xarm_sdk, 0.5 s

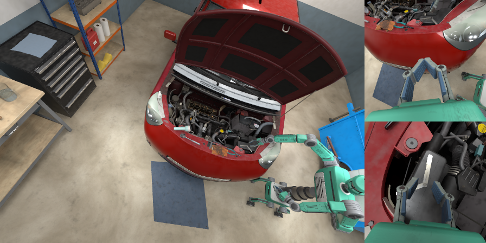R 749 -283 71, 53 23 -82, 40 -92 0, 33. L 546 143 215, 47 -66 -58, -81 -58 0, 0. Base. Camera 1617 649 1633, -1 -49 -87, -93 -32 19
right.set_servo_cartesian([749.0, -283.1, 71.0, 180.0, -35.0, 23.4])
right.set_gripper_position(239)
left.set_servo_cartesian([546.4, 143.3, 214.7, -179.8, -54.8, -54.7])
left.set_gripper_position(0)
base.move(0.0, 0.0, 0.0)

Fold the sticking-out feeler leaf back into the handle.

right.set_servo_cartesian([779.4, -271.5, 28.8, 179.8, -35.1, 23.3])
left.set_servo_cartesian([546.4, 144.3, 214.4, -180.0, -54.9, -54.6])
